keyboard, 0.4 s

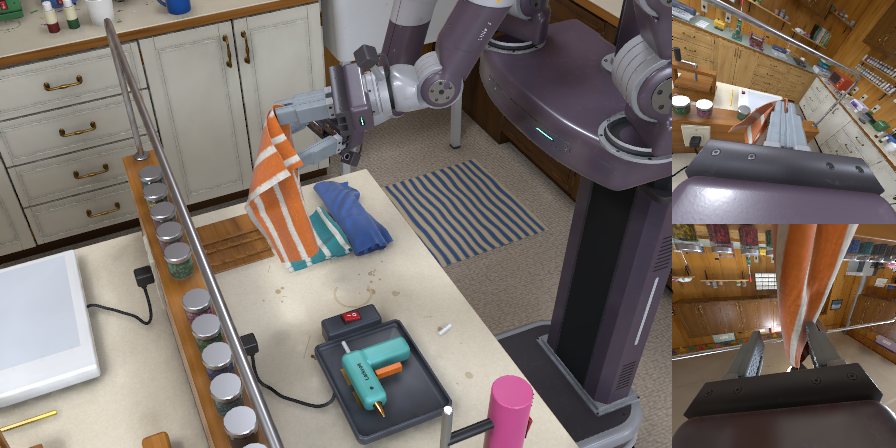R -104 647 960, -75 0 -66, 64 20 -74, 60. L -99 564 926, -99 16 -6, -9 -25 96, 3. Base. Camera 1780, -3 64 77, 100 4 0

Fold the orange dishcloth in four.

R> d2 f1 w2 k1 l1 L> z2
